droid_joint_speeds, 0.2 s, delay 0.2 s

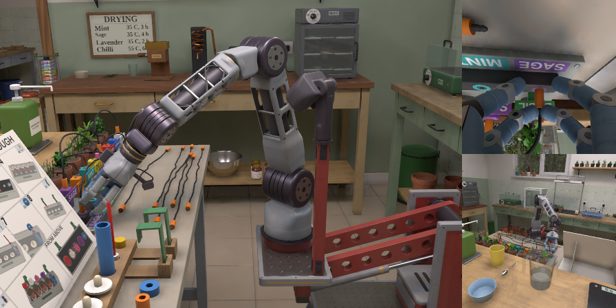R joints -44 11 104 -42 35 -26, 807 364 855, 67 12 -73, -17 99 0, 30, tips 18 -23 147, 18 23 147, -18 9 144, -18 -8 143. Torso joints 77. Base. Camera 437 1382 1295, 3 -95 -30, -100 -2 -2

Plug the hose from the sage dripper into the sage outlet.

[-0.01, -0.04, 0.01, 0.01, 0.02, -0.01, 0.80, 0.000, 0.000, 0.000, 0.000, 0.000, 0.000, 0.000, -0.021, -0.002, 0.000, 0.025, -0.003, 0.000, 0.000, 0.000, 0.00]
